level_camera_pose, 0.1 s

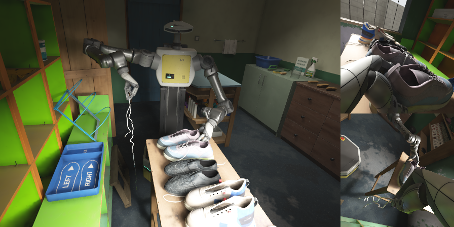R -229 425 1085, -24 95 -20, 97 24 -5, 0, tips 18 47 134, 18 57 136, 7 49 68, -11 47 60. L 161 632 972, -77 63 -9, -10 2 100, 66, tips 11 -6 134, 27 -87 136, 8 -88 135, -10 -91 131. Base. Camera 869, 2 43 90, 100 -5 0
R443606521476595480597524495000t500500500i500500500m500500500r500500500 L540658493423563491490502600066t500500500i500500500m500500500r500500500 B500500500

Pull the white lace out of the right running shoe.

Rt505540475i509456471r500499500 L541660493423563491489501599051t505447487i496530493m498519496r499507500
